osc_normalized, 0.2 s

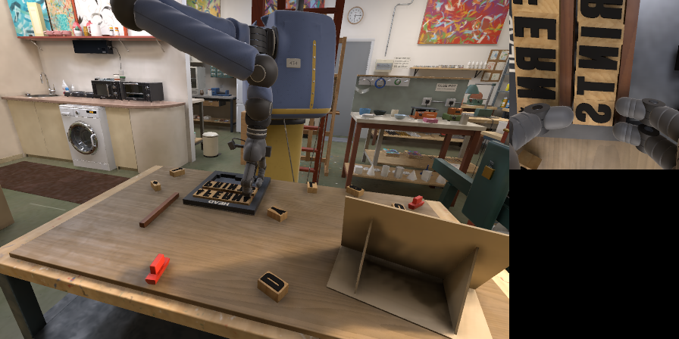R 621 -353 919, -3 -5 -100, -88 47 0, 44, tips 0 -34 159, 15 33 161, -15 33 160. Base. Camera 1318 -522 1266, -90 23 -36, 24 97 3

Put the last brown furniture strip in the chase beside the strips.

[0.002, -0.006, 0.046, 0.002, 0.001, -0.014, 0.42, 0.000, 0.000, 0.000, 0.000, 0.000, 0.000, 0.000, 0.000, 0.000, 0.000, 0.000, 0.000]
